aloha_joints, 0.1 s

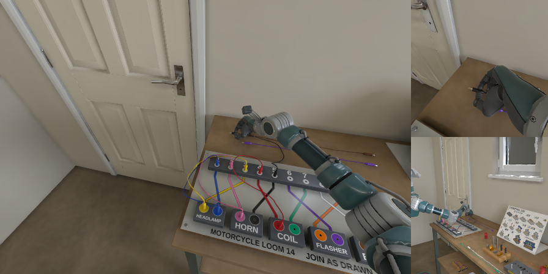R joints 62 25 -65 72 61 -45 48, 696 31 880, -3 54 -84, 100 8 1, 0, tips 18 35 106, 19 54 109, 6 45 63, -10 43 56, -22 42 51. Torso joints 664. Base. Camera 135 17 1390, 70 18 -69, 24 -97 0
[1.087, 0.431, -1.130, 1.263, 1.064, -0.790, 0.838, 0.00, 0.018, 0.035, 0.106, 0.019, 0.054, 0.109, 0.006, 0.045, 0.063, -0.010, 0.043, 0.056, -0.022, 0.042, 0.051, 0.664, 0.000, 0.000, 0.000]

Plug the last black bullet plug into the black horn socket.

[1.121, 0.442, -1.149, 1.276, 1.106, -0.805, 0.792, 0.00, 0.018, 0.040, 0.104, 0.020, 0.048, 0.105, 0.007, 0.045, 0.062, -0.011, 0.043, 0.055, -0.021, 0.041, 0.052, 0.665, 0.000, 0.000, 0.000]
